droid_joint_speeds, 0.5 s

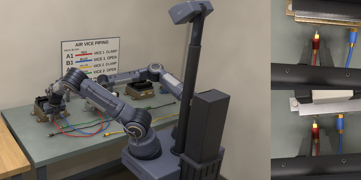R joints -12 78 48 63 -87 70 70, 602 112 37, 37 0 -93, 0 -100 0, 12. L joints 37 44 28 80 -48 41 7, 601 391 35, 34 0 -94, 0 -100 0, 12. Torso joints 527. Base. Camera -858 959 861, 73 -57 -38, -59 -80 7

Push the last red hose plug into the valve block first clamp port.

[-0.02, 0.05, -0.01, -0.16, 0.01, -0.01, -0.11, 1.00, -0.03, 0.11, 0.05, -0.17, -0.03, 0.10, -0.03, 1.00, 0.002, 0.000, 0.000, 0.000]
